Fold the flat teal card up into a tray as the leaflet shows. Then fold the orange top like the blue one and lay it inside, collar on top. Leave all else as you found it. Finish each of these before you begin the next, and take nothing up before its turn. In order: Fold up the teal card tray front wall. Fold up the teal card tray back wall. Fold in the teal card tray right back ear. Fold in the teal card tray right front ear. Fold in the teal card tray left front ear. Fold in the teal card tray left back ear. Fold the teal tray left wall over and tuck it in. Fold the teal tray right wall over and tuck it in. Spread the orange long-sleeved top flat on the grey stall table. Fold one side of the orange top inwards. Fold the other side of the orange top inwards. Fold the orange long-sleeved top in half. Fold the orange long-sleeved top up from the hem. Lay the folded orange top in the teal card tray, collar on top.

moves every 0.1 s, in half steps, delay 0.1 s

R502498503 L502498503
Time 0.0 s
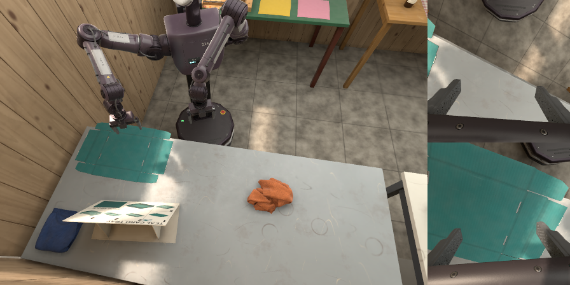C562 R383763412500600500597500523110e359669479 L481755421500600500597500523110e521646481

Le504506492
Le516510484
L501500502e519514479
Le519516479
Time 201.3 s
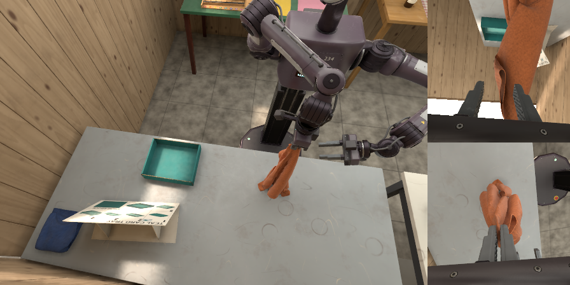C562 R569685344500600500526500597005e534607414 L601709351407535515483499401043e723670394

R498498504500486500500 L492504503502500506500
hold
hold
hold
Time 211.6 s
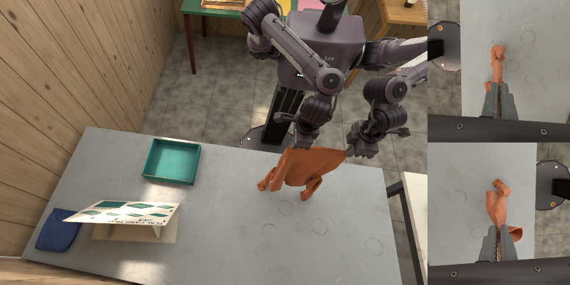C562 R568685344500600501517499599005e534607415 L614685336500600499483499401003e672611387

hold
hold
hold
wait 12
R503512505497500490500 L498498504
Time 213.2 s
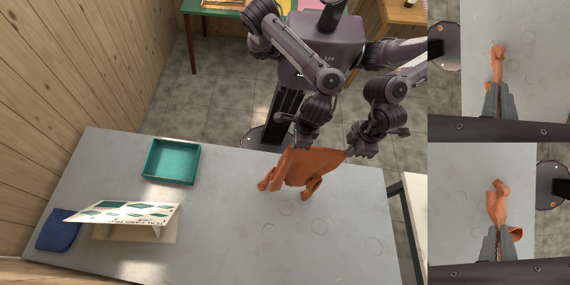C562 R568685344500600501517499599005e534607415 L614685336500600499483499401003e672611387

R507526507495500479500 L495496503e483494504
R507532510494500475500 L491496504502500499500e480492507
R509530509496498473500 L489496505e483494504
R513530508495498472500 L491496504e487496502
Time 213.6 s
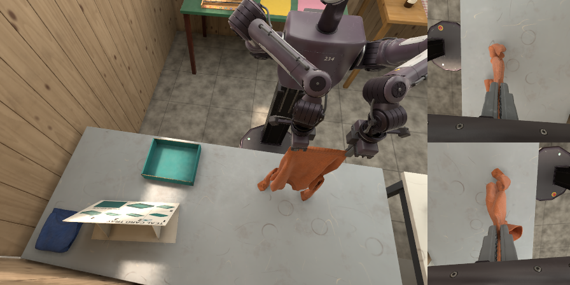C562 R570690344512599498518500598005e523611415 L614685336500600500483500401003e670610388

R517532507494500470500 L493496505
R520530508495500469500 L495496503
R523530508495498469500 L493496505
R525530507495498469500 L493496505
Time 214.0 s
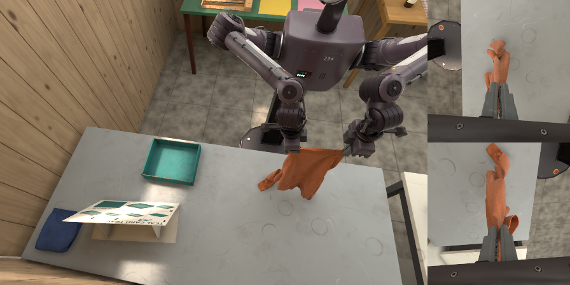C562 R573697345534594494517500599005e507621415 L611684336500600500483500401003e668609388

R529530506494496467500 L493496505
R535528507494496467500 L492496506
R536526506494498467500 L492496506
R536526506494498467500e473552500 L493496505
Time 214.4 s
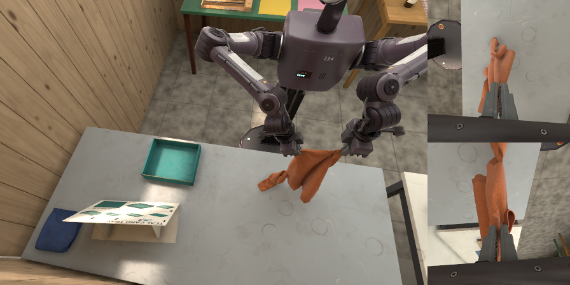C562 R580704346556583492515499599005e496634416 L609684336500600500483500401003e667609388

R536524506494498467500 L495496503
R533522506495498469500 L495496503
R530522504495498472500 L495498503e488496504
R528520502496498473500 L495498503e487494506
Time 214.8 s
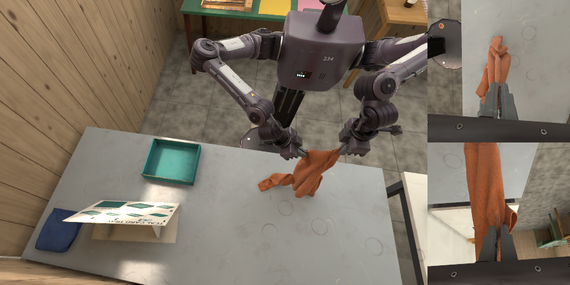C562 R587710347574566490514500599005e490645416 L607683337500600500483500401003e665609388

R527518503496498473500 L495496506e487494506
R527518503496500473500 L496496505
R524516503495502476540 L497496502
R516510501498500487500
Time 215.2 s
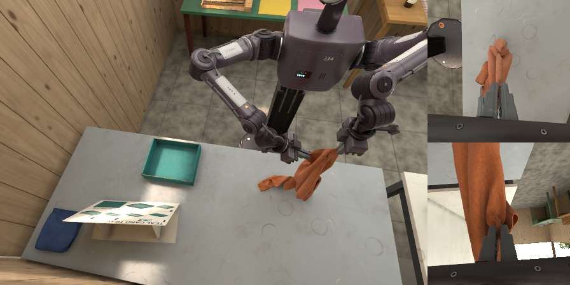C562 R593714347586549489513500599005e488655415 L606683337501600500483500401003e663607390

L502498503
hold
hold
L502498503
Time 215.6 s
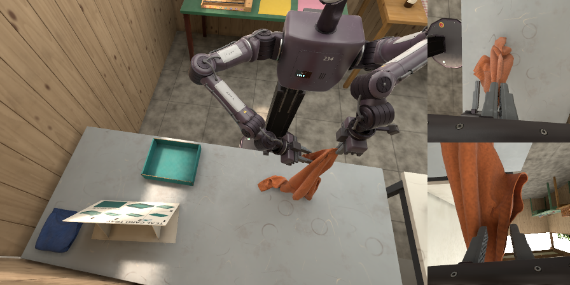C562 R594716347589544489513500599040e488658415 L605683337501600500483500401003e663607390

hold
hold
R497498502
R480498507499502498500
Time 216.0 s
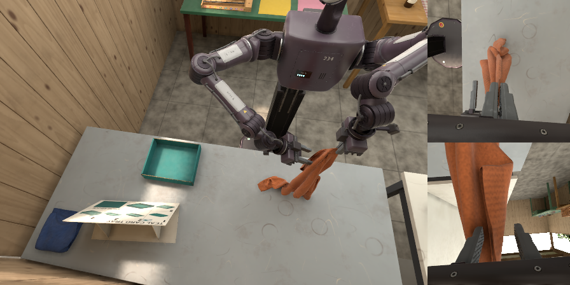C562 R594716347589544489513500599045e488658415 L605683337500600500483500401003e663607390

R459498512
R445498512499502498500
R440498513e483496534
R439500514500502497500
